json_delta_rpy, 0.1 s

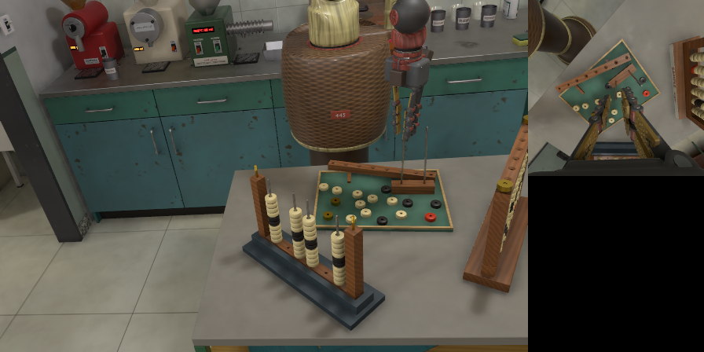R 491 139 204, 2 -2 -100, 68 73 0, 22. Base. Camera 1549 -78 781, -83 -12 -54, -6 99 -12

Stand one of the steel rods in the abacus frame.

{}
